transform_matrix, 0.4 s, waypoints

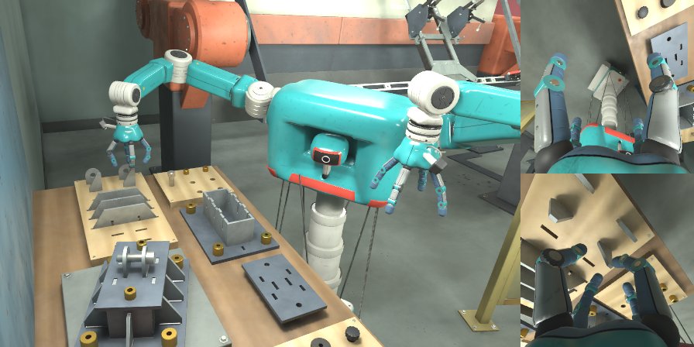R 399 -526 83, 0 0 -100, -84 54 0, 76, tips 0 -45 123, 18 0 124, 0 44 123, -19 0 123. L 419 287 242, 0 0 -100, 98 -22 0, 126, tips 0 73 123, 73 0 123, 0 -73 123, -73 0 123. Base. Camera 1209 378 616, -79 -43 -43, -51 86 7
right matrix: -0.539 -0.842 0.002 0.399 -0.842 0.539 0.001 -0.526 -0.002 -0.001 -1.000 0.083; gripper: 0.076; thumb: 0.000 -0.045 0.123; index: 0.018 0.000 0.124; middle: 0.000 0.044 0.123; ring: -0.019 0.000 0.123
left matrix: 0.217 0.976 0.005 0.419 0.976 -0.217 0.002 0.287 0.003 0.004 -1.000 0.242; gripper: 0.126; thumb: 0.000 0.073 0.123; index: 0.073 0.000 0.123; middle: 0.000 -0.073 0.123; ring: -0.073 0.000 0.123
base: 0.000 0.000 0.000

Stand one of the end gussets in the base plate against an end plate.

right matrix: -0.539 -0.842 0.002 0.398 -0.842 0.539 0.001 -0.526 -0.002 -0.001 -1.000 0.056; index: 0.018 0.000 0.123; middle: 0.000 0.045 0.123
left matrix: 0.217 0.976 0.005 0.419 0.976 -0.217 0.002 0.287 0.003 0.005 -1.000 0.242
